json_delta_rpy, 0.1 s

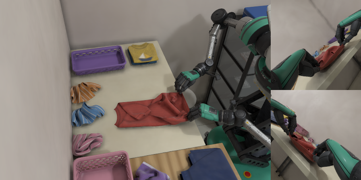R 492 -138 800, 62 31 -72, 64 33 69, 0, tips 15 46 122, 22 55 125, 4 53 124, -13 50 122, -28 52 109. L 496 30 802, 61 -33 -72, -63 34 -70, 0, tips 15 -39 125, 20 -51 126, 4 -48 126, -13 -47 122, -27 -49 109. Base. Camera 921 792 1772, -14 -71 -69, -98 19 0

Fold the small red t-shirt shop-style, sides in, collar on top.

{"right": {"position": {"x": -0.4, "y": -0.9, "z": -2.8}}, "left": {"position": {"x": -0.8, "y": 0.8, "z": -2.7}}}
